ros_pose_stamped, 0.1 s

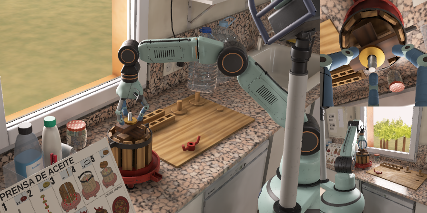R 521 319 250, 0 -1 -100, 82 58 -1, 63, tips 0 -37 147, 38 22 147, -32 19 147. Base. Camera -494 1439 1060, 55 -70 -45, -77 -63 4
pose: {position: {x: 0.5209, y: 0.3187, z: 0.2499}, orientation: {x: 0.459, y: 0.888, z: -0.004, w: 0.002}}
gripper: {position: 0.0625}
thumb: {thumb_x: 0.0000, thumb_y: -0.0367, thumb_z: 0.1465}
index: {index_x: 0.0378, index_y: 0.0218, index_z: 0.1466}
middle: {middle_x: -0.0325, middle_y: 0.0187, middle_z: 0.1465}
base: {forward: 0.0000, left: 0.0000, turn_left: 0.000}

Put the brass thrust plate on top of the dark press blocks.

pose: {position: {x: 0.5122, y: 0.3126, z: 0.2799}, orientation: {x: 0.467, y: 0.884, z: -0.003, w: 0.006}}
gripper: {position: 0.0559}
thumb: {thumb_x: 0.0000, thumb_y: -0.0327, thumb_z: 0.1455}
index: {index_x: 0.0318, index_y: 0.0178, index_z: 0.1456}
middle: {middle_x: -0.0265, middle_y: 0.0157, middle_z: 0.1455}
base: {forward: 0.0000, left: 0.0001, turn_left: 0.000}
